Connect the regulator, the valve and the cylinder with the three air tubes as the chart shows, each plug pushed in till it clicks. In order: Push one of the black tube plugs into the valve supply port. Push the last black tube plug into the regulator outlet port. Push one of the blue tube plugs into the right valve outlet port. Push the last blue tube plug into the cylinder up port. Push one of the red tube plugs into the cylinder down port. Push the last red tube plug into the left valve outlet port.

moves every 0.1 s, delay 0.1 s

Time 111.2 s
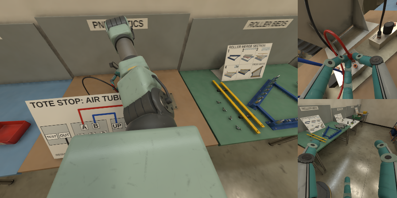C549 R584534147579535551537540416142t500418647i571541647m429541647e489554088 L452612364479542412403499523006t500522646i504499646m494499647e472535369 E585549

L502512498
L500505498500501500500t500486494
hold
hold
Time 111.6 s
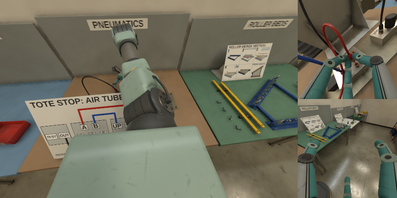C549 R584534147579535551537540416142t500418647i571541647m429541647e489554088 L453615364477541411403500525006t500522646i505499646m494499647e474539371 E585549

hold
hold
hold
hold
L501503501501500502500t500485493i479511484m524511483
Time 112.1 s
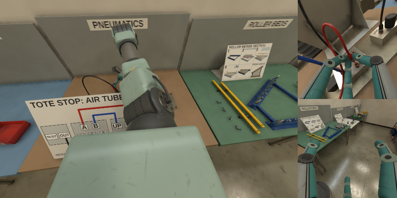C549 R584534147579535551537540416142t500418647i571541647m429541647e489554088 L453615364477541412403500525006t500522646i505499646m494499647e474539371 E585549

L502508503501500504500t500483492i477512482m525512481
L503509502t500482492i476512482m526512480
L502506500
L500503498
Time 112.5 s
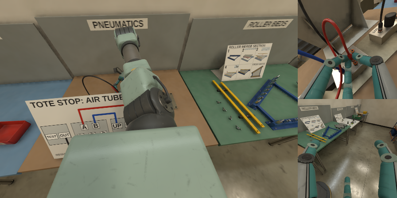C549 R584534147579535551537540416142t500418647i571541647m429541647e489554088 L454618365476540412403496525005t500522646i504499646m494499647e476541372 E585549

L500503498
L500503498m526513480
L500503499
L500504499
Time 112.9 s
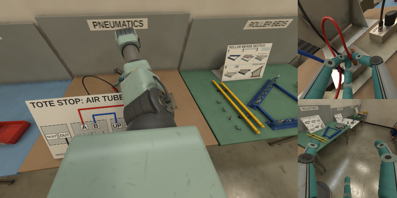C549 R584534147579535551537540416142t500418647i571541647m429541647e489554088 L454620364476540412403496525005t500522646i504499646m494499647e476542372 E585549

L500504499
L500503499t500480490i473514478m528514477
Lt500478488i471515474m531515473
Lt500476487i468517471m533517470
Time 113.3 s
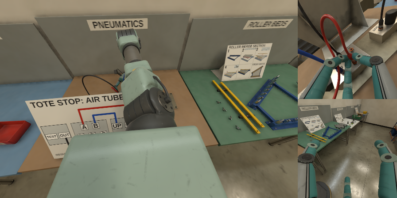C549 R584534147579535551537540416142t500418647i571541647m429541647e489554088 L453621364476540412403496525005t500522646i505499646m495499647e477543372 E585549

hold
hold
L501501500
L501503500
L501505500
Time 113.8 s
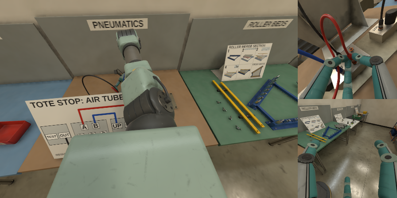C549 R584534147579535551537540416142t500418647i571541647m429541647e489554088 L453621365476540412403496525005t500521645i505499646m495499647e477544372 E585549

L500506500
L500506500
L501506500
L501505500500500499500
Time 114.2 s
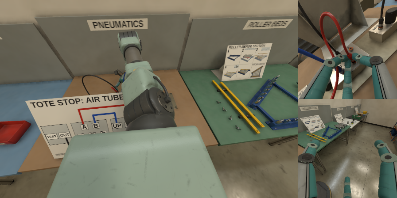C549 R584534147579535551537540416142t500418647i571541647m429541647e489554088 L453622365476540412403495524004t500521645i505499647m496499647e478545373 E585549

L501505501
hold
L501504500
L501504500
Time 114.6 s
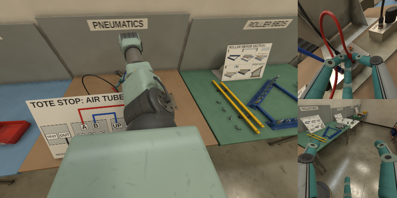C549 R584534147579535551537540416142t500418647i571541647m429541647e489554088 L453623365476540412403496524004t500521645i505499647m496499647e479546373 E585549

L501504500
hold
hold
L501500500
L501497500
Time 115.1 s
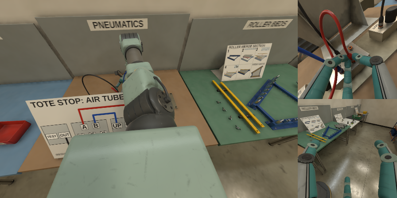C549 R584534147579535551537540416142t500418647i571541647m429541647e489554088 L453623365476540412403495524004t500521645i505499647m496499647e479547374 E585549

hold
hold
L501498500
hold
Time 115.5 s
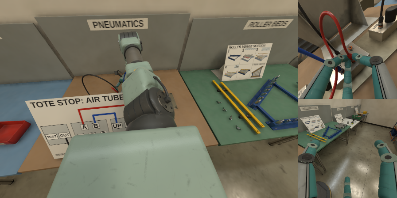C549 R584534147579535551537540416142t500418647i571541647m429541647e489554088 L454623365476540412403496525004t500521645i505499646m495499647e478546373 E585549

hold
Lt500512499i502497500m499497499
Lt500511498m498497499
Lt500510497
Lt500513499
Lt500507502
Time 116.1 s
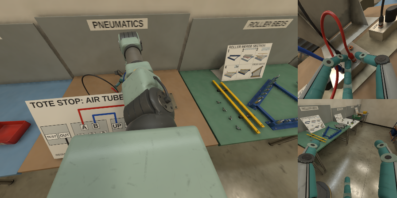C549 R584534147579535551537540416142t500418647i571541647m429541647e489554088 L454623365476540412403496525015t500532643i507497646m492497647e478545373 E585549

Lt500503503
Lt500498503
hold
hold
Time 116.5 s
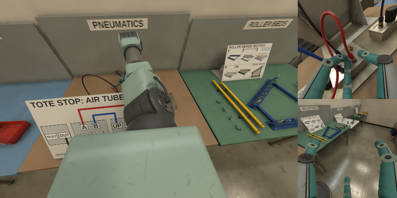C549 R584534147579535551537540416142t500418647i571541647m429541647e489554088 L454623365476540412403496524019t500536646i507496646m492496647e478545373 E585549

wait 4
L499499499
hold
hold
L500499499
hold
hold
L501488506t500495500i522487499m481488500
L502476514501500500500t500502500i530482498m477486500
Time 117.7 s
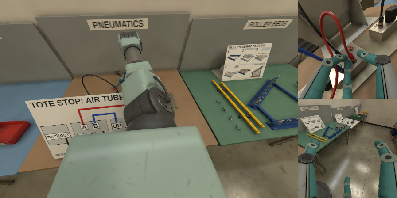C549 R584534147579535551537540416142t500418647i571541647m429541647e489554088 L454622365476540412403497525021t500535646i509495647m490495647e478545373 E585549

L499460522503500499500i529483498m477486500
L494450527506500499500i514492500
L485444527508500498500i503498501
L477444524510500497500i498501501
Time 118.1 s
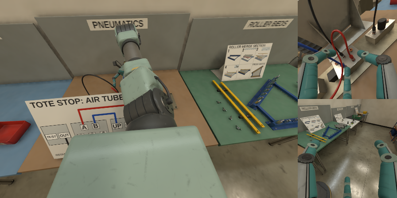C549 R584534147579535551537540416142t500418647i571541647m429541647e489554088 L452606375476546415403496525060t500537646i535480646m468482647e476535371 E585549

L471449519512500496500e485467487
L469456515512500496500e483472486
L474467510510499497500
L481477506508499498500
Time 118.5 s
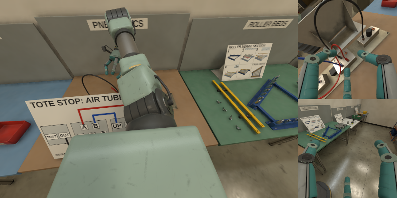C549 R584534147579535551537540416142t500418647i571541647m429541647e489554088 L441590381479559422403497524059t500537646i533481646m468481647e471525366 E585549

L491488503
hold
hold
hold
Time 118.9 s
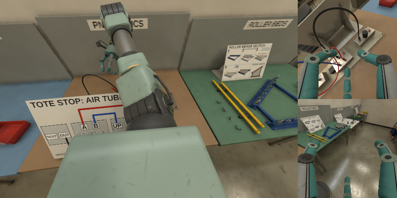C549 R584534147579535551537540416142t500418647i571541647m429541647e489554088 L439587382480563425403497523059t500537646i533481646m468481647e470523365 E585549

hold
hold
hold
hold
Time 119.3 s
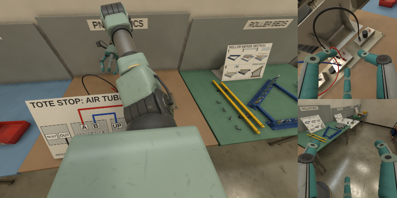C549 R584534147579535551537540416142t500418647i571541647m429541647e489554088 L439587382480563425403497523059t500537646i533481646m468481647e470523365 E585549

hold
L500499499
hold
hold
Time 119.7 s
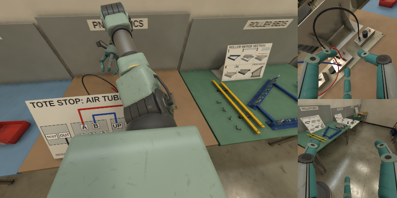C549 R584534147579535551537540416142t500418647i571541647m429541647e489554088 L439587382480563425403497523059t500537646i533481646m468481647e470523365 E585549

done
